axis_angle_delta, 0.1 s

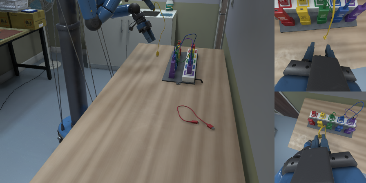R 436 18 1205, 58 27 -77, 42 -91 0, 12. L 434 50 994, 56 -17 -81, -28 -96 0, 40. Base. Camera 726 -1523 1478, -21 85 -48, 97 24 0

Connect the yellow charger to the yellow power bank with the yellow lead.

right position: 0.0 0.0 0.0; gripper: 0.0
left position: 0.8 -0.2 -0.9; rotation: 0.04 0.07 -1.00 8.5
base: 0.0 0.0 0.0
